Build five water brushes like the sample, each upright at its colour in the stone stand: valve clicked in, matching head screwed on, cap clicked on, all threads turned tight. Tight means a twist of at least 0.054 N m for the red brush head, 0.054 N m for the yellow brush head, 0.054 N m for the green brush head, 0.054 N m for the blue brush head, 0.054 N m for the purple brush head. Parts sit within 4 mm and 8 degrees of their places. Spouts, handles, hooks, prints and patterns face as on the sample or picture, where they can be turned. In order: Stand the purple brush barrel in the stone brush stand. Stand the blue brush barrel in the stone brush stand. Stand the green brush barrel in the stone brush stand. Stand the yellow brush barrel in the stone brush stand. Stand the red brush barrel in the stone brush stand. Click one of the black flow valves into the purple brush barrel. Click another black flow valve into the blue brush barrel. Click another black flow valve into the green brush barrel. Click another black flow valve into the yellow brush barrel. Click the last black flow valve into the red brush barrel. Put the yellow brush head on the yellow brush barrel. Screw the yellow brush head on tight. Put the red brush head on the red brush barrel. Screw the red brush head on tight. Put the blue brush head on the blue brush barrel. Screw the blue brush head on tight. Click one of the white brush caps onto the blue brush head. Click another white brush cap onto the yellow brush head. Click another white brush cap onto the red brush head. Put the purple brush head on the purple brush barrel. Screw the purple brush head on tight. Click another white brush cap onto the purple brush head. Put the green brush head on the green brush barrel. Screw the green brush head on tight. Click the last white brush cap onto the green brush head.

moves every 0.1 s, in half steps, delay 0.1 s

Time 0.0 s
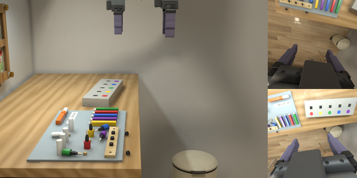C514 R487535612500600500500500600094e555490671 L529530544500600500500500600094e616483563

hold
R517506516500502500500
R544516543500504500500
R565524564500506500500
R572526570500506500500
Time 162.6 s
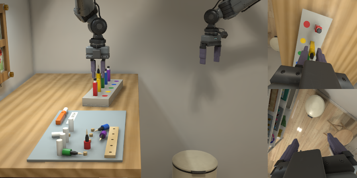C514 R593577683500600500577500564094e662475646 L464584632500600499400500503029e457478567

hold
hold
L500500500500454500500
L500500500500408500500
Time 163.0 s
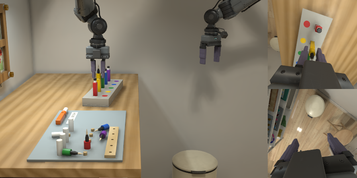C514 R593577683500600500577500564094e662475646 L464584632500600499400500503029e457478567

L500500500500394500500e527524486
L500500500500394500500
L500500500500392500500
L500500500498392501500
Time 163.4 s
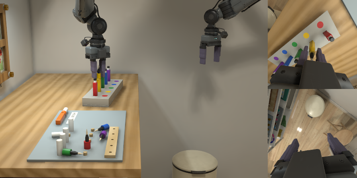C514 R593577683500600500577500564094e662475646 L464584632501600500424500434029e462483564

L501500502498392501500
L501500502501392502500
L499500498500392500500
L500500500500392500500
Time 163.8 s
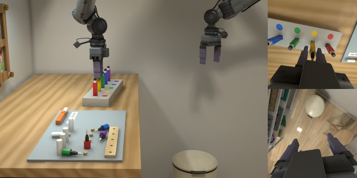C514 R593577683500600500577500564094e662475646 L464584632501600500497500400029e468487562

L501500502500392500500
L500500500500392500500
L500500500500394500500e545528495
L500500500498394501500
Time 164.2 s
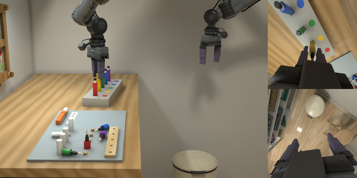C514 R593577683500600500577500564094e662475646 L464584632501600501572500430029e475492560

L502502499498392501500
L500500500500392500500
L500500500500392500500
L500500500501394502500
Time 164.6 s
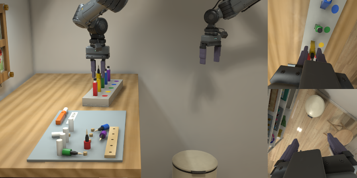C514 R593577683500600500577500564094e662475646 L464584632500600501600500505029e486499560

L500500500499394503500
L500500500500392500500
L499500503500392500500
L500500500500394500500
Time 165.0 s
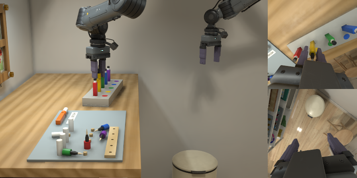C514 R593577683500600500577500564094e662475646 L464584632499600501564500577029e500504562

L500500500500394500500
L502500499498392501500
L500500500498394501500
L501500502499394503500
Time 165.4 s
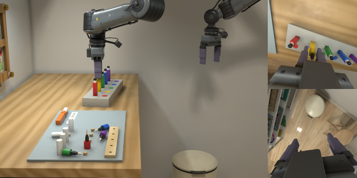C514 R593577683500600500577500564094e662475646 L464584632500600500487500599029e515508567

L500500500499394503500
L500498500501394502500
L498500501501394502500
L498500501498394501483
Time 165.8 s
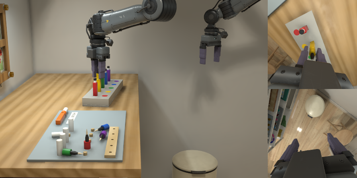C514 R593577683500600500577500564094e662475646 L464584632500600499419500558029e525508570

L500500500498394501500
L500500500501400502500
L500500500501438502500
L500500500498480501500
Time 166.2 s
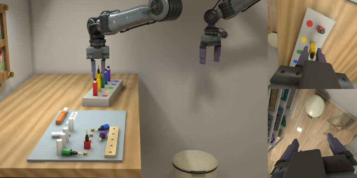C514 R593577683500600500577500564094e662475646 L464584632501600500402500482029e530508573

hold
hold
hold
L500500500500500500504
hold
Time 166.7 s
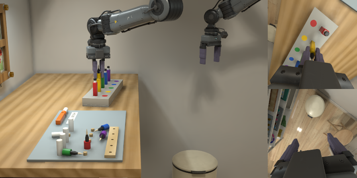C514 R593577683500600500577500564094e662475646 L464584632500600499404500473019e530508573

hold
L500500500500546500500
L499500498500592500500
L497500499500608500500e476500483
L497500499500608500500
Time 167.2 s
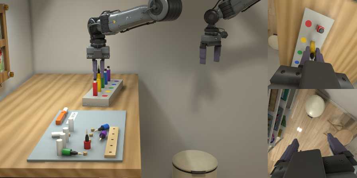C514 R593577683500600500577500564094e662475646 L464584632500600499400500507019e528508572

L497500499500608500500
L498500501502606499500
L498500501500608500500e463500490
L500500500500608500500
